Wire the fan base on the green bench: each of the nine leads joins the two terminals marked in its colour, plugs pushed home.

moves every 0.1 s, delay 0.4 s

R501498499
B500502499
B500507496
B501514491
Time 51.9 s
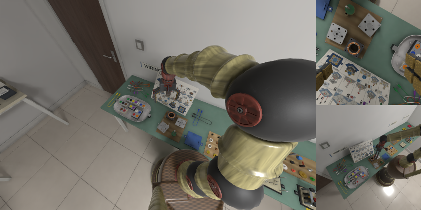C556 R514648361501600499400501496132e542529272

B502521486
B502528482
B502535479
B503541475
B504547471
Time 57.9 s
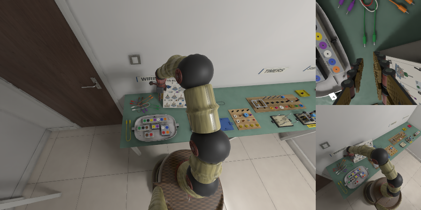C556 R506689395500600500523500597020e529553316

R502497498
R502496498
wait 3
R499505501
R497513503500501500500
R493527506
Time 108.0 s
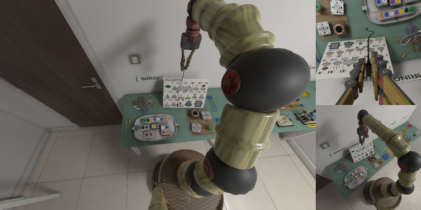C556 R538602391501600500400501510012e546533285

R438498498500524501500
R438499498500524501500
R437498497500523502500
R437499496500523502500
R437500496500523501500
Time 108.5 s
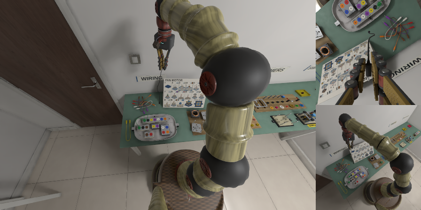C556 R505602391501600500413501549012e537535289

R437503495500523501500
R441510496500521501500
R447520495500519502500
R456535496500517502500
R463547496500514501500
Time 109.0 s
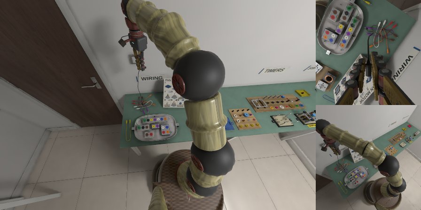C556 R472603390502600500441501580012e524540296

R467556497500510501500
R469560498500507502500
R476561496500504503500
R486559492499502506500
R502553480497500513500
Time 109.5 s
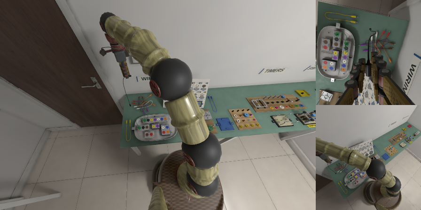C556 R447620387501600499468501595012e511548302

R516546468496500520500
R526540459495500525500
R529538455493500527500
R529540456493500528500
R527542458493500527500
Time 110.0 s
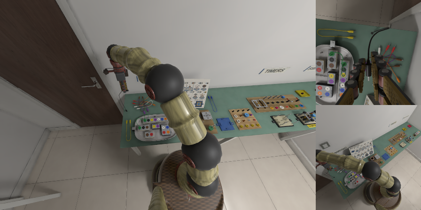C556 R440650381489599496473501596012e508553303

R526544458493500526500
R526545459493499526500
R526546460493499525500
R525546462494500523500
R520543467495500520500
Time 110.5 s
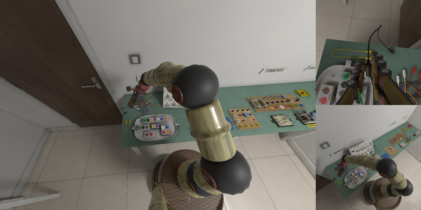C556 R451672360446582484473500596012e524548296

R515539475496500515500
R509535485498500509500
R505531493
R502523497
R502514498500500500500
